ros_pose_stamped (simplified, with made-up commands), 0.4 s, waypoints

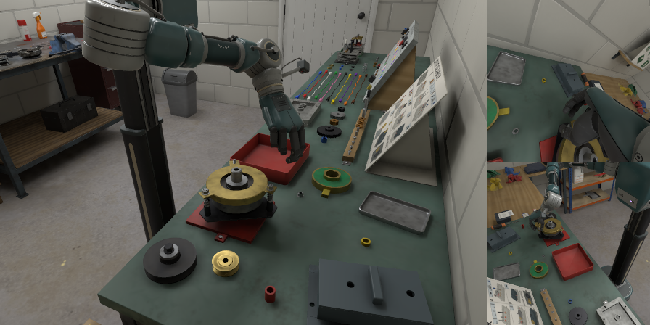R 523 -208 166, 1 0 -100, 75 -66 1, 22, tips 15 28 124, 24 65 125, 6 65 125, -10 40 66, -22 39 60. Base. Camera 713 -849 534, -37 78 -51, 91 42 -2
pose: {position: {x: 0.5233, y: -0.2079, z: 0.1664}, orientation: {x: 0.912, y: 0.410, z: 0.007, w: 0.001}}
gripper: {position: 0.0217}
thumb: {thumb_x: 0.0146, thumb_y: 0.0284, thumb_z: 0.1240}
index: {index_x: 0.0236, index_y: 0.0652, index_z: 0.1252}
middle: {middle_x: 0.0064, middle_y: 0.0650, middle_z: 0.1249}
ring: {ring_x: -0.0100, ring_y: 0.0402, ring_z: 0.0661}
little: {little_x: -0.0215, little_y: 0.0389, little_z: 0.0597}
base: {forward: 0.0000, left: 0.0000, turn_left: 0.000}

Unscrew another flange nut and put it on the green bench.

pose: {position: {x: 0.5081, y: -0.2644, z: 0.1568}, orientation: {x: 0.999, y: 0.032, z: 0.000, w: -0.002}}
gripper: {position: 0.0218}
thumb: {thumb_x: 0.0144, thumb_y: 0.0283, thumb_z: 0.1240}
index: {index_x: 0.0234, index_y: 0.0654, index_z: 0.1252}
ring: {ring_x: -0.0108, ring_y: 0.0403, ring_z: 0.0660}
little: {little_x: -0.0212, little_y: 0.0389, little_z: 0.0601}
base: {forward: 0.0001, left: -0.0001, turn_left: 0.000}
